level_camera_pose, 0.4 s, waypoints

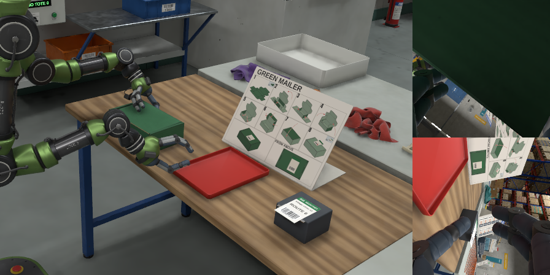R -3 834 1473, 96 18 19, 13 -96 24, 26, tips 0 -22 146, 12 21 146, -12 21 146. L -153 898 1912, 33 47 -82, 63 53 57, 79, tips 0 49 146, 12 -47 147, -12 -48 147. Base. Camera 1748, 3 46 89, 100 -7 0
R499709618596518519513404524026t500500500i500500500m500500500 L462724728533547418563553557079t500500500i500500500m500500500 B500500500

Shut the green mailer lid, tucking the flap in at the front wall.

R521711591595518527511404524026 L461725728533547418563553557078i500502500
